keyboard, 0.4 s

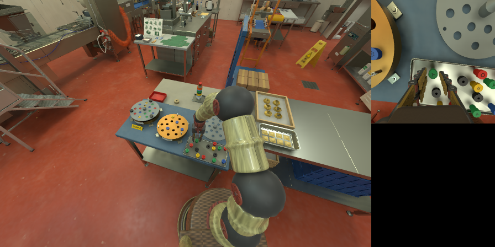R 93 860 511, 0 100 1, 99 0 -15, 36. Camera 1761, 0 79 61, 100 0 0

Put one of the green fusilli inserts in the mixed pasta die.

> f4 s1 x19
